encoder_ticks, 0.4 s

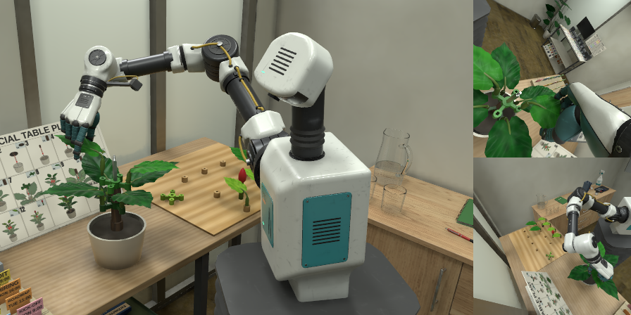R joints -10 121 86 -18 63 87, 470 -367 309, 16 -2 -99, 32 95 3, 37, tips 15 11 124, 15 81 126, 6 44 65, -10 42 57, -22 41 52. Torso joints 273. Base. Camera 365 858 823, -21 -89 -40, -98 20 6
1933,3430,3022,1846,2769,3043,37,15,11,124,15,81,126,6,44,65,-10,42,57,-22,41,52,273,0,0,2048

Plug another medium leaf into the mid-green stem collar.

1928,3424,3026,1841,2761,3041,22,15,17,124,16,75,126,6,44,65,-10,42,57,-22,41,52,273,0,0,2048
